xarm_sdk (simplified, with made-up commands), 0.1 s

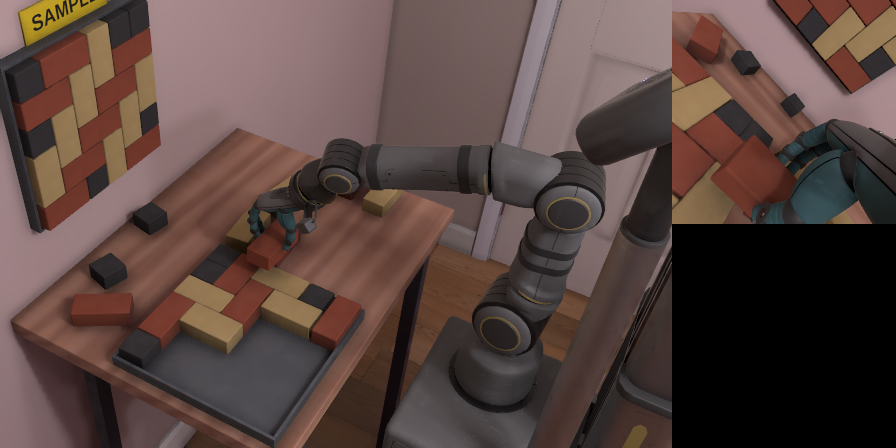R 449 85 93, 2 -1 -100, 100 -4 2, 38, tips 13 14 105, 18 64 105, 3 65 105. Base. Camera -24 886 940, 31 -69 -66, -88 -47 7
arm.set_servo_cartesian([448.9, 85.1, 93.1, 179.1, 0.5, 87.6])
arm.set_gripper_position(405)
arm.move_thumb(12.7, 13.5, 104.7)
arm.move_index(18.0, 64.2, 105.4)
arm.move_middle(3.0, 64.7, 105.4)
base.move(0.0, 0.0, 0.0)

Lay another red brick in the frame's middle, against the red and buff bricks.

arm.set_servo_cartesian([411.6, 147.3, 92.9, 179.4, 0.3, 88.6])
arm.set_gripper_position(252)
arm.move_thumb(14.5, 39.3, 98.5)
arm.move_index(17.0, 48.3, 102.4)
arm.move_middle(3.3, 55.1, 103.1)
base.move(0.1, 0.0, 0.0)
